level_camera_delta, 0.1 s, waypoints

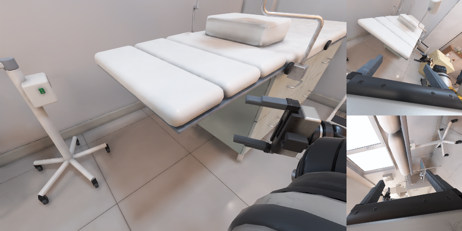R 167 242 287, -93 2 36, 2 100 2, 110. L -299 -15 114, 61 37 70, 79 -29 -54, 110. Camera 1007, 0 62 79, 100 0 0

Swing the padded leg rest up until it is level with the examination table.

done
